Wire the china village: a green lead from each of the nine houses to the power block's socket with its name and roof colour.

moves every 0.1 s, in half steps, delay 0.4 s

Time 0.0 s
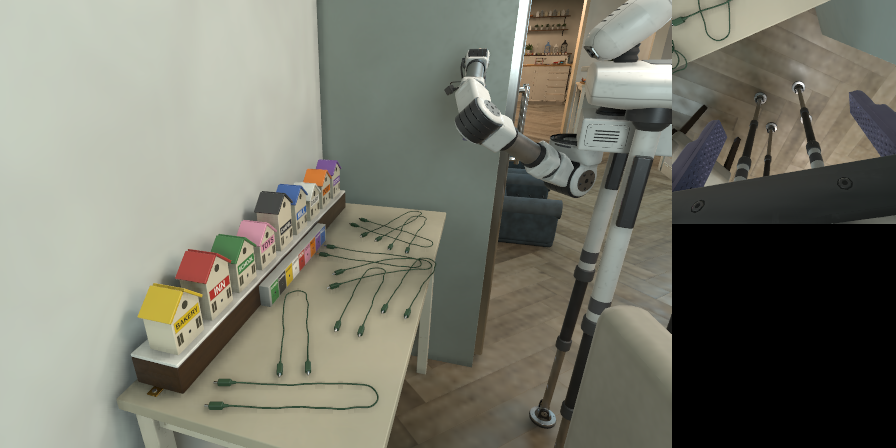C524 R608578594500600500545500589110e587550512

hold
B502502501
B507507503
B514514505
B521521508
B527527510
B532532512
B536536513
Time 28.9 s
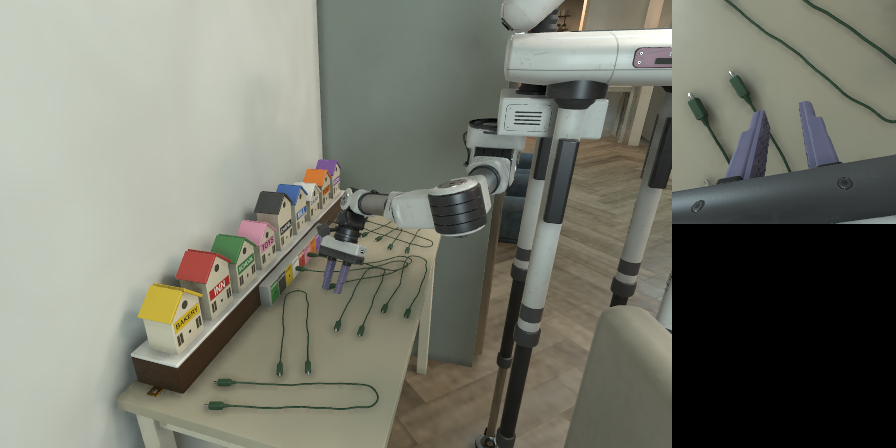C524 R495649471476587457412499547028e555574421

R499506498500500500500
hold
hold
hold
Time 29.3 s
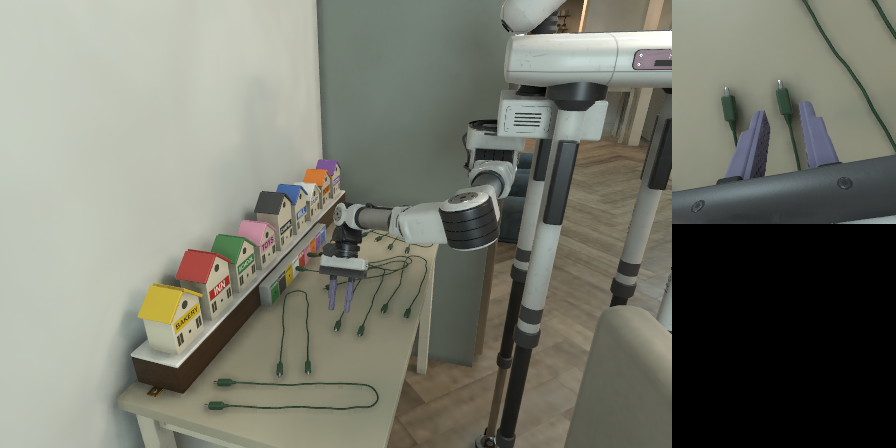C524 R498655462486587452404500527028e557578420

R497512491500500500495
R496526482499498498500
R496530484
R497526491500498500500e500510500
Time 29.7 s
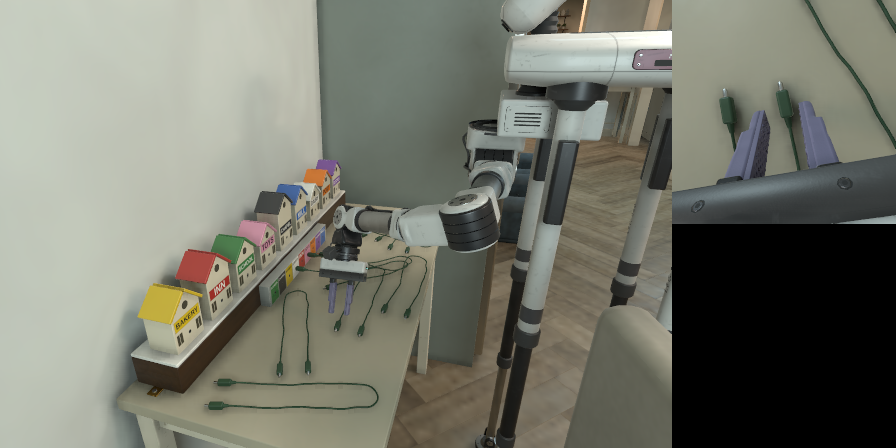C524 R498655462486587452404500527028e557578420

R499514496e500504500
Re498496501
hold
R500500500500500500477
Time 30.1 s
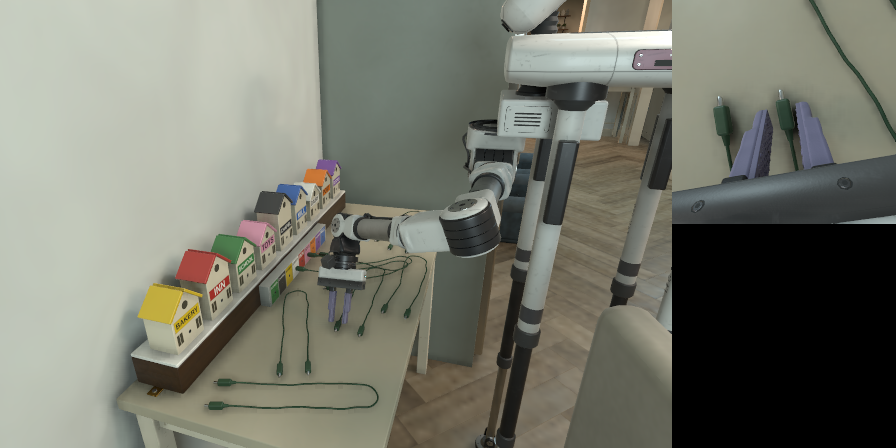C524 R497661459488587452403501526023e558581420

hold
hold
hold
hold
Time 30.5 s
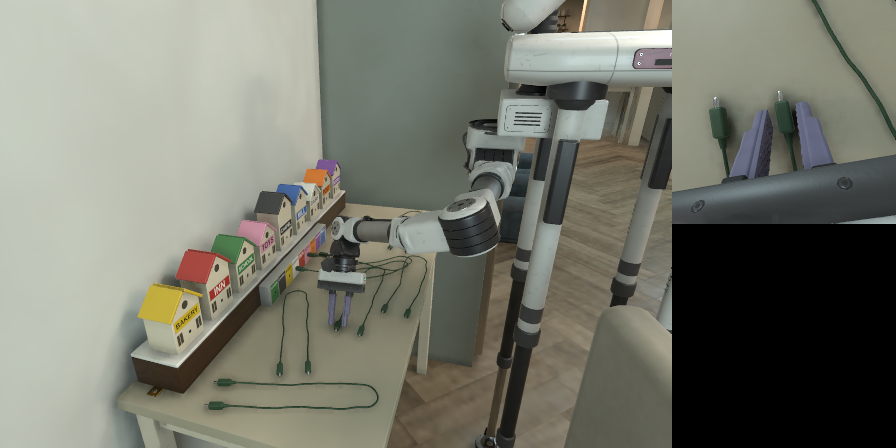C524 R497662459488587452403500525012e557581420

hold
R500474500500502500500
R497446503500508500500
R487440517500526500500
R476450534498546501500e500454500
R469470543498560501500e497458503
R465488549500566500500e499472503
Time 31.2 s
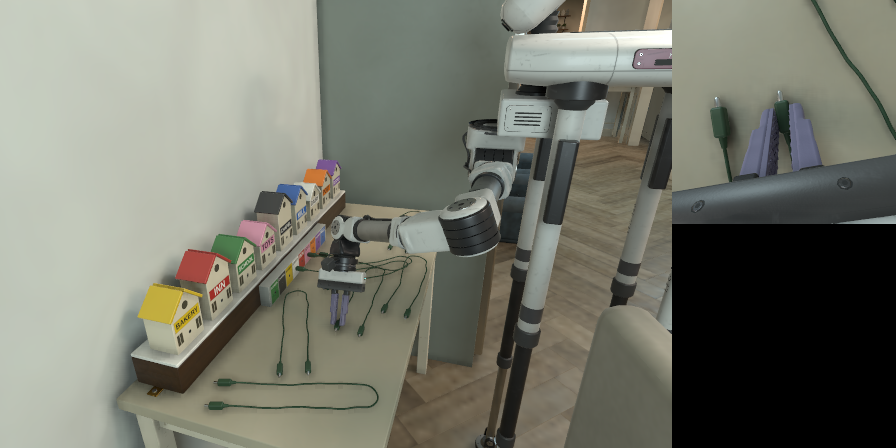C524 R497660459487587452403500526012e558580420

R463496552500568500500e504484499
R466498553500570500500e508482497
R468498552500570500500e509478497
R468498552501570502500e508480499
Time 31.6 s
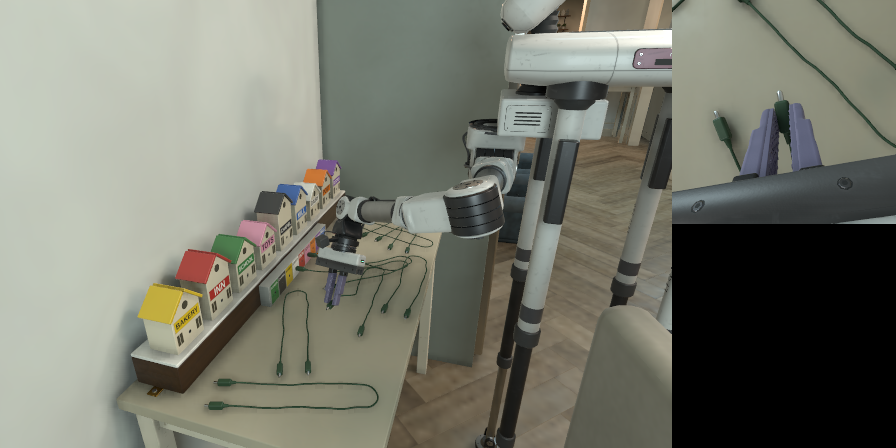C524 R493649465473586457416500554012e558571420

R468498554502570499500e504482501
R470498553502570499500e501480504
R468500554501568502500e492480507
R466506553501564502500e479484514
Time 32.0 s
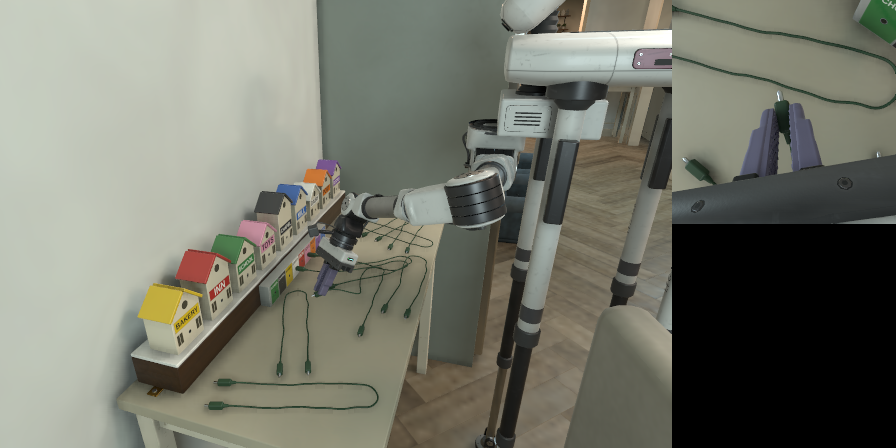C524 R485648476456586476454501589012e559567420

R459520547500550500500e463496520
R456530537500536500500e458510519
R461534527500520500500e460520519
R469532515
